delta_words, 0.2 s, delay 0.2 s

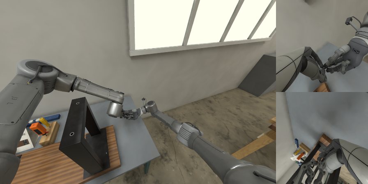R -109 598 479, -91 -28 -30, -30 96 0, 1, tips 17 42 134, 26 58 136, 7 59 135, -11 45 62. L -133 591 471, 1 100 7, 19 7 -98, 0, tips 18 -41 123, 20 -61 124, 7 -47 72, -12 -45 64. Base. Head -2 37. Camera 1489, 0 61 79, 100 0 0

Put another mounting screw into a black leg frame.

R right 0 close 1t501506499i499497498m500497499r500499501 L right 0 tipaway 0 open 4t499505499i499495500m499500507r501501508 B500500500
